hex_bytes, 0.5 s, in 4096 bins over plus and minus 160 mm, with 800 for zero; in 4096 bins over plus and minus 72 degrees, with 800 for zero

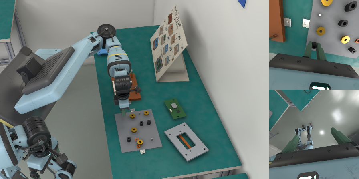R -287 990 619, 0 100 0, -29 0 -96, 110. L -53 1296 1156, 0 100 0, 18 0 -98, 17. Base. Camera 1337, 0 70 72, 100 0 0

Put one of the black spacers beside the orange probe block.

80080080080080080000099835C5E4800800800FFF800800800
